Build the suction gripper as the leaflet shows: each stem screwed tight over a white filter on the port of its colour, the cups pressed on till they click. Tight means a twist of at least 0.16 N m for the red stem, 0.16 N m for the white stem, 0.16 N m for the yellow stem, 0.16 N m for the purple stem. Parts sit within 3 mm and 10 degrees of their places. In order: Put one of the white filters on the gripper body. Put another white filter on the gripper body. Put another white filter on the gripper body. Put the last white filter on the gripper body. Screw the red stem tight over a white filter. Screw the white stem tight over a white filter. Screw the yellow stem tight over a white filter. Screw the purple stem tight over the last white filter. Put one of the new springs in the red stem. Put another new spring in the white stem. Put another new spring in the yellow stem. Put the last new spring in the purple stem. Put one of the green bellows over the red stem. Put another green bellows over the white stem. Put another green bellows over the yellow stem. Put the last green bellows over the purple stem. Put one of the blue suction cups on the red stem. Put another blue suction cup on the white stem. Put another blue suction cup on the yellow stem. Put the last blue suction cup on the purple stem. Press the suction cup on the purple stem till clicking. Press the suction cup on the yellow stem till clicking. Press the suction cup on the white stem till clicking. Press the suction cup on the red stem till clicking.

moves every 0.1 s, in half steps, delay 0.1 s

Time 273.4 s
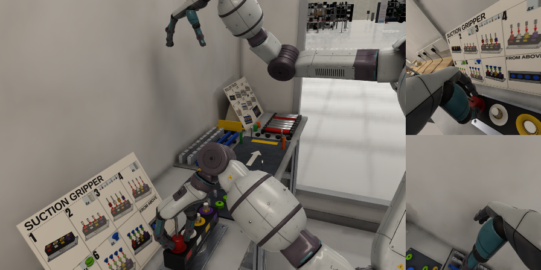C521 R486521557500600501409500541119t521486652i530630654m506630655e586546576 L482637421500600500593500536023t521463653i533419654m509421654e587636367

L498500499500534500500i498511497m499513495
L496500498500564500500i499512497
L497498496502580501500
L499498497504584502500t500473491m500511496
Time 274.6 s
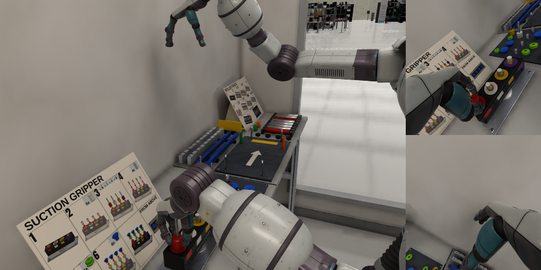C521 R486521557500600501409500540119t521486652i530630654m506630655e586546576 L481638420499600500567501426019t527461652i534417655m508427653e587616340

L505498509501500498500t495482494i498513496m501504498
L505498509501492498500t500493498i499504499m500501499
L505498509501484498500t504500500i500499500m500499500
L505498509500486500500t504500500
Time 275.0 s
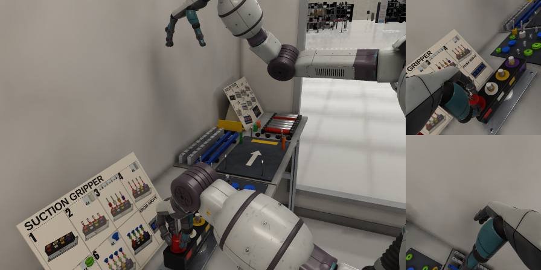C521 R486521557500600501409500540119t521486652i530630654m506630655e586546576 L481638420500600500572500431021t526462653i534416655m507426653e588617340

Li500499500m500499500
L504498506t502499499i500499500m500498500
Lt502501499i500497500m500496500
Lt499506500i500494500m501489501
